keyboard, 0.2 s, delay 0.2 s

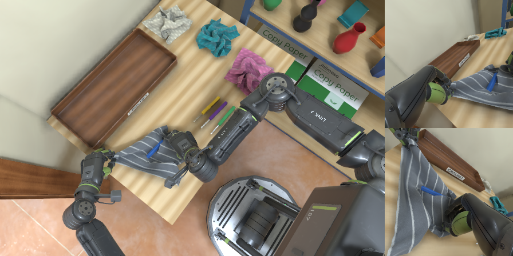R -39 918 160, -3 100 3, -55 -4 83, 17, tips 15 30 124, 21 62 125, 4 63 125, -13 63 121, -27 65 110. L -254 863 118, 24 92 32, 27 26 -93, 0, tips 16 -44 122, 21 -57 125, 4 -54 124, -12 -52 122, -27 -54 109. Base. Camera 933, 1 97 25, 100 -1 0

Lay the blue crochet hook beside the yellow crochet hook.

R> d8 s2 z2
